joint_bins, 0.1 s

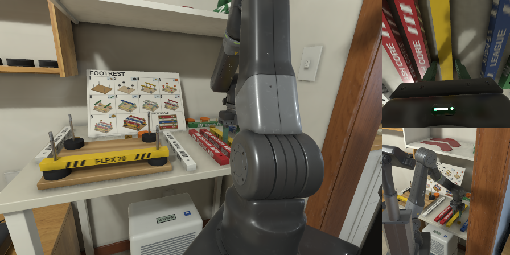R joints 49 30 105 0 46 -14, 268 -339 18, 0 0 -100, -58 -82 0, 46. Torso joints 431. Base. Camera 12 324 286, 54 -79 -30, -82 -58 4

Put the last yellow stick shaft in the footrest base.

128 128 128 128 128 128 107 128 128 128 128
